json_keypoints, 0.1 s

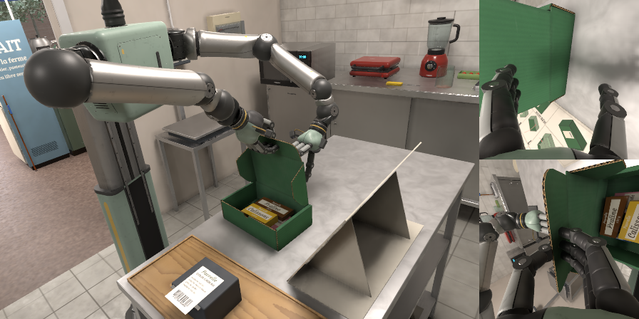R 529 13 1135, 29 66 -69, -26 -64 -72, 0, tips 0 -9 145, 23 8 146, 0 8 146, -23 7 146. L 569 132 983, -30 -66 -68, 28 62 -73, 126, tips 0 76 144, 23 -74 147, 0 -74 147, -23 -74 146. Base. Camera 854 -800 1516, -42 79 -44, 90 42 -11
{"right": {"points": [495.2, -66.6, 1217.6, 532.0, 19.6, 1142.0, 526.8, 6.8, 1127.5], "thumb": [0.0, -8.9, 145.3], "index": [23.0, 7.6, 146.4], "middle": [0.0, 7.6, 146.1], "ring": [-23.0, 7.4, 146.3]}, "left": {"points": [605.5, 211.9, 1064.6, 589.3, 177.8, 929.3, 549.0, 86.5, 1036.0], "thumb": [0.0, 76.3, 144.3], "index": [23.0, -73.9, 146.8], "middle": [0.0, -74.4, 146.5], "ring": [-23.0, -74.3, 146.5]}, "base": [0.0, 0.0, 0.000]}

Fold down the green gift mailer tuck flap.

{"right": {"points": [487.9, -86.3, 1196.4, 529.3, 11.0, 1138.6, 525.1, 0.8, 1122.0], "thumb": [0.0, 17.2, 130.3], "index": [23.0, -7.3, 139.5], "middle": [0.0, -5.1, 140.7], "ring": [-23.0, -6.3, 140.5]}, "left": {"points": [605.5, 211.8, 1064.5, 589.2, 177.5, 929.2, 548.9, 86.4, 1036.0], "thumb": [0.0, 76.2, 144.4], "index": [23.0, -73.6, 146.3], "middle": [0.0, -73.6, 146.0], "ring": [-23.0, -73.7, 146.2]}}
